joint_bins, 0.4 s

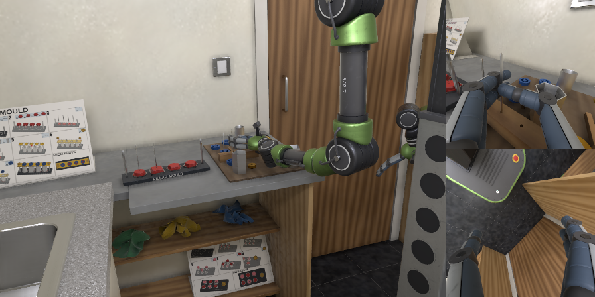R joints -37 -42 129 -4 -109 -2, 179 -160 824, 26 16 -95, 72 62 31, 126, tips 0 -75 146, 12 74 147, -12 74 147. L joints 6 -11 92 110 -26 -22, 608 269 950, 93 37 0, 37 -93 0, 0, tips 0 -22 124, 12 -24 149, -12 -23 148. Torso joints 678. Base. Camera -605 881 1384, 86 -39 -33, -43 -90 -6

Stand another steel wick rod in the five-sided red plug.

128 128 128 128 128 128 255 128 128 128 128 128 128 128 128 128 128 127 133 120 129 137 0 128 128 128 128 128 128 128 128 128 128 128 128 128
